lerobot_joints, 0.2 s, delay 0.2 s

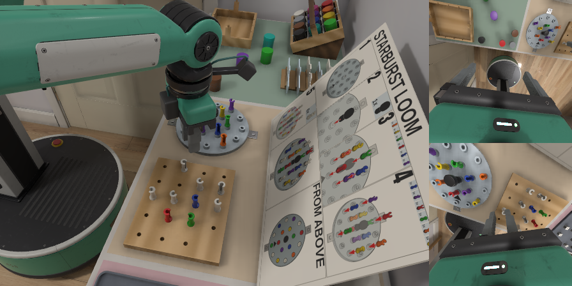R joints 99 34 -108 90 -83 76 17, 645 -180 887, 0 1 -100, 59 -81 -1, 22. L joints 110 37 -87 101 -71 102 -114, 551 155 1119, 0 0 -100, 0 -100 0, 110. Torso joints 576. Camera 757 -556 1302, -12 67 -73, 98 22 4
{"right_j1.pos": 98.6, "right_j2.pos": 34.3, "right_j3.pos": -108.3, "right_j4.pos": 89.6, "right_j5.pos": -82.6, "right_j6.pos": 76.1, "right_j7.pos": 17.5, "right_grip.pos": 20, "left_j1.pos": 109.9, "left_j2.pos": 37.3, "left_j3.pos": -86.9, "left_j4.pos": 100.7, "left_j5.pos": -71.4, "left_j6.pos": 101.6, "left_j7.pos": -114.3, "left_grip.pos": 100, "t1.pos": 575.5}

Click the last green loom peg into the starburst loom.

{"right_j1.pos": 97.6, "right_j2.pos": 42.1, "right_j3.pos": -108.7, "right_j4.pos": 83.9, "right_j5.pos": -83.0, "right_j6.pos": 76.5, "right_j7.pos": 17.0, "right_grip.pos": 20, "left_j1.pos": 109.9, "left_j2.pos": 37.3, "left_j3.pos": -86.9, "left_j4.pos": 100.7, "left_j5.pos": -71.5, "left_j6.pos": 101.6, "left_j7.pos": -114.3, "left_grip.pos": 100, "t1.pos": 575.6}
